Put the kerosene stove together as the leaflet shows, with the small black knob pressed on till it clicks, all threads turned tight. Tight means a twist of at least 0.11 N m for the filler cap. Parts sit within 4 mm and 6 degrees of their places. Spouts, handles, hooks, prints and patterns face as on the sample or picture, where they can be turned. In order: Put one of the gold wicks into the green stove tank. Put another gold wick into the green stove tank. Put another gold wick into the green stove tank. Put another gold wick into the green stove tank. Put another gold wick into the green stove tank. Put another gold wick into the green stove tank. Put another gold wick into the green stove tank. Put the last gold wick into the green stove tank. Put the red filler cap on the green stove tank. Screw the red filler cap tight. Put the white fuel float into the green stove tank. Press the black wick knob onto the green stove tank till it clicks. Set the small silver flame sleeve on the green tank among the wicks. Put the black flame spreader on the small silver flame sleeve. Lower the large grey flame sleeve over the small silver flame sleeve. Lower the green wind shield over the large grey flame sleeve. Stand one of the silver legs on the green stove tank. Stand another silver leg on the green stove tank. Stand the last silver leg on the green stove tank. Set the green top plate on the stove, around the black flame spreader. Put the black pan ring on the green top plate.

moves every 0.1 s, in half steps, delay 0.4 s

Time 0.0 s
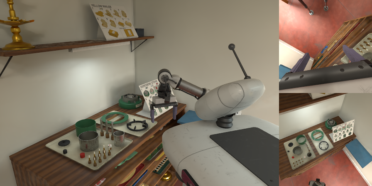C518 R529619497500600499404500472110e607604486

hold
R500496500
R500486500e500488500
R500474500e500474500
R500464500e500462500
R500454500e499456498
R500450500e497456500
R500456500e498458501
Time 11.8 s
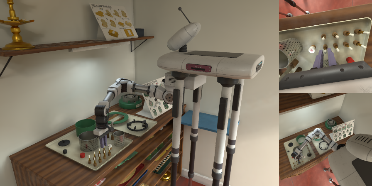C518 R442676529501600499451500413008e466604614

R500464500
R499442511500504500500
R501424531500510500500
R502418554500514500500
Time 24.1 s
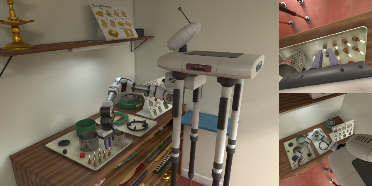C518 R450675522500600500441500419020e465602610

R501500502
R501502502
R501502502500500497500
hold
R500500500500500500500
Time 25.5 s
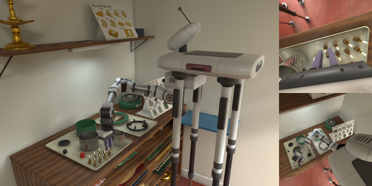C518 R450676523501600500441501419012e465603610

R500452503
R503432519500506500500
R506422537500510500500
R510428563500514500500
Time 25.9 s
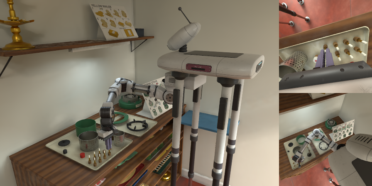C518 R450676523501600500441501419006e465603610

R512440583500516500500
R512452596500516500500
R513462603502516499500
R513470606502516499500
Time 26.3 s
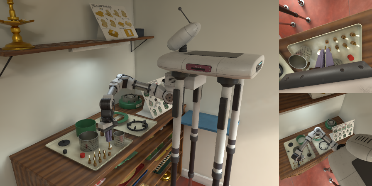C518 R451662527501600499438500422006e468595615

R513474606502516499500
R511478607502516499500
R513482609500516500500
R513486609499516498500
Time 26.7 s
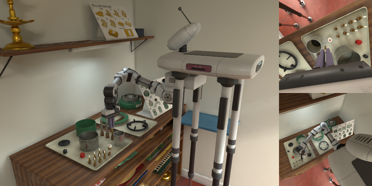C518 R454651547500600499429500430006e477589633

R510488608502516499500
R508488610502514499500
R510490608500514500500
R510492608500514500500
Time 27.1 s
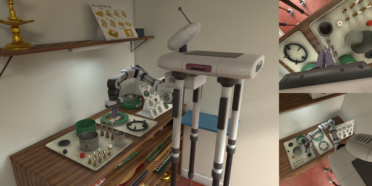C518 R457646570500600499421499439006e493587652

R508494610502514499500
R506496609502514499500
R506496609502516499500
R506496609500514500500
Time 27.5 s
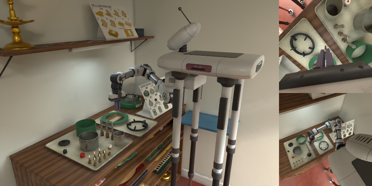C518 R460643594500600498415499448006e512589667

R504498611500514500500
R504498611500514500500
R506498609503512500500
R506498609503512500500
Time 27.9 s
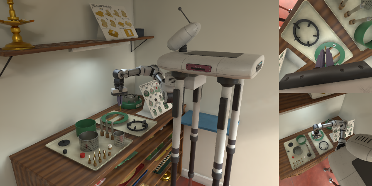C518 R462642617501600499409500458006e530592675

R503498609500512500500
R503496609500512500500
R504496611502512499500
R504494611503512500500
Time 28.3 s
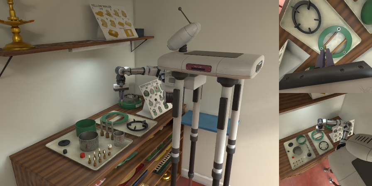C518 R463642642500600498406500467006e544596679

R504494608503512500500
R506492609500512500500
R504492611500512500500
R503492609501510502500
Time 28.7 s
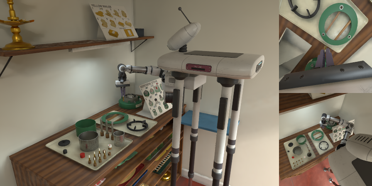C518 R464641665501600498403500476006e551598680

R504494608503510500500
R506494609503510500500
R506496609502510499500
R503500609502512499500
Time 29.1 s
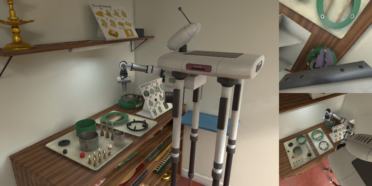C518 R466639690500600497401500485006e553598680

R503506606503512500500
R502518599501510502500
R503530588501510502500
R499538557503508500500
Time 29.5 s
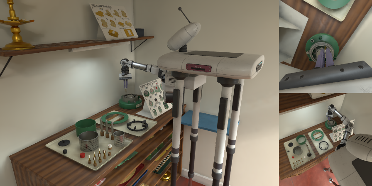C518 R468638713500600498400500492006e548598680

R498538525
R498522507
R498508501
hold
